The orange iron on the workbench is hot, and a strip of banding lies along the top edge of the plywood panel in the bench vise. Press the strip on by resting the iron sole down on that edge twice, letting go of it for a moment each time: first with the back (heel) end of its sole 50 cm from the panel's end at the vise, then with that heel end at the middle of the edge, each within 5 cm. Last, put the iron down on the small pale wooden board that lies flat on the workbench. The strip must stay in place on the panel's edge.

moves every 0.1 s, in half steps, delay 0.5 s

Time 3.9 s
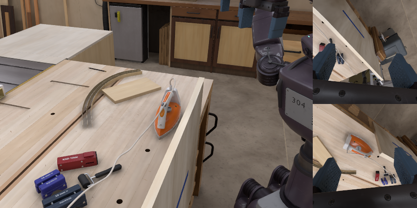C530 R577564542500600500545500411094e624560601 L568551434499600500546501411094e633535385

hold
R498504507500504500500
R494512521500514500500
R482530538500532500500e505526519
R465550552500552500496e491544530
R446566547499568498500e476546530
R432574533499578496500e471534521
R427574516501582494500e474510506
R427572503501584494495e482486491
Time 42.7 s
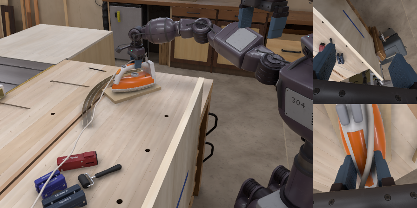C530 R474654621496600501443497582033e558595593 L568551434499600500546500411094e633535384

R502488499
hold
hold
hold
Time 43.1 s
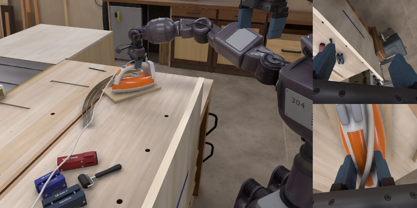C530 R474654621496600501443497582033e558595593 L567551434499600500546500411094e633535384

hold
R500494500
R500498500
R501500502
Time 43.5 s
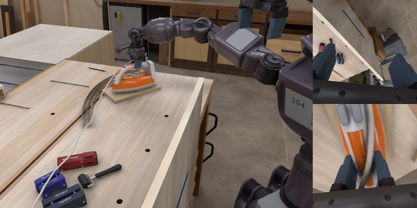C530 R474654621496600501443497582033e558595593 L567551434500600500546500411094e633535384

R501502502
R498502501
R498502501
R500502500
R500492500500500500500
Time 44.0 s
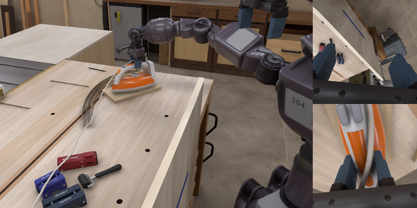C530 R474654621496600501443497582033e558595593 L567551434500600500546500411094e633535384

hold
hold
hold
hold
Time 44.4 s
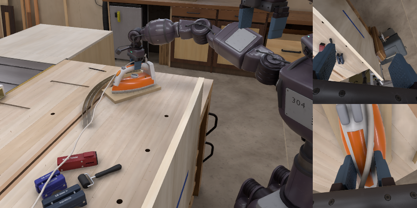C530 R474656621496600502443496582033e557596592 L568551434499600500546501411094e633535384

hold
R503498500
R503500500
hold
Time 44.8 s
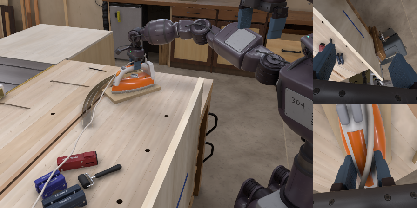C530 R473656621497600502443496582033e556596592 L567551434500600500546500411094e633535384

hold
R500494500500500500500
hold
hold
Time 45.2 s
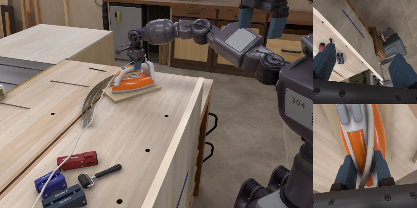C530 R473656621496600502443496582033e557596592 L568551434499600500546501411094e633535384

hold
R502492499
hold
hold
hold
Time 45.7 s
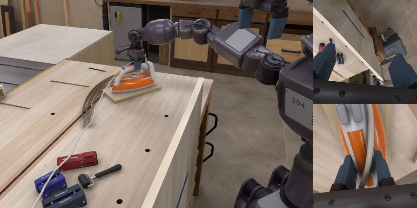C530 R473656621496600502443496582033e557596592 L567551434500600500546500411094e633535384

R500492500500500500537
R500498500
hold
hold
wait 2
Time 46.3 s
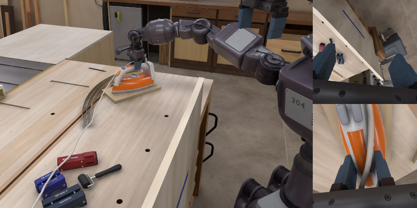C530 R473656621497600502443496582033e557596592 L567551434499600500546500411094e633535384

R500502500500500500504
R500496500
R501490502498502501514
R503468500
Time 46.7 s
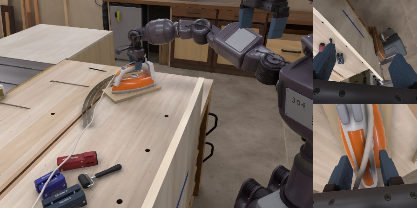C530 R473655621496600502443496582055e556596592 L568551434499600500546501411094e633535384

R502444499500500500507
R502420493
R504408492
R508404488
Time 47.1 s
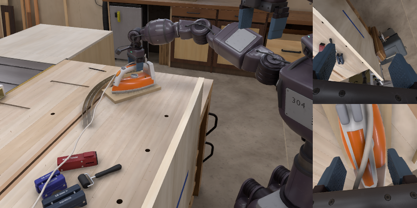C530 R473655621496600502443496582080e557596592 L568551434499600500546501411094e633535384

R510404481
R514410470
R521418459
R526432450
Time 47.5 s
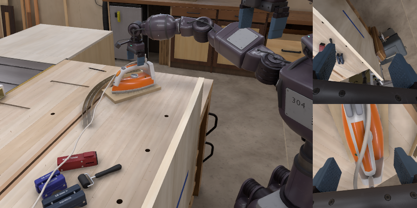C530 R474645620496600502443496582094e558593593 L568551434499600500546501411094e633535384

R529450445
R526468450
R519482466
R509490482
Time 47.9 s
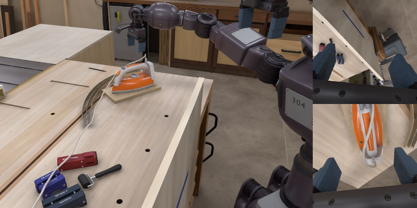C530 R476622615496600502443496582094e563588595 L568551434500600500546501411094e633535384

hold
hold
hold
hold
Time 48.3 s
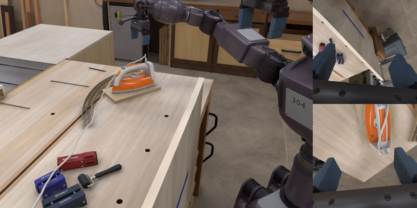C530 R482612604496600502443496582094e568587598 L568551434499600500546501411094e633535384

R499502498
R499504498
R497504500
hold
hold
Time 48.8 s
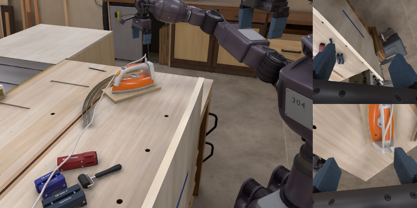C530 R483612603496600502443496582094e569587599 L568551434499600500546501411094e633535384

hold
hold
hold
hold
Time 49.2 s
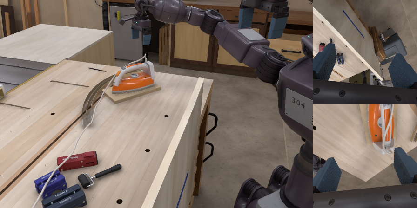C530 R482612603496600502443496582094e568587598 L568551434499600500546501411094e633535384

hold
hold
hold
hold
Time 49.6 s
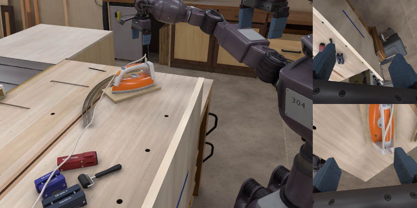C530 R482612603496600502443496582094e568587598 L568551434499600500546501411094e633535384

hold
hold
hold
hold
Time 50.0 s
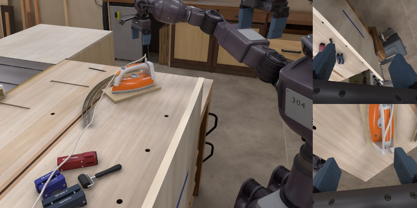C530 R482612603496600502443496582094e568587598 L568551434499600500546501411094e633535384

done
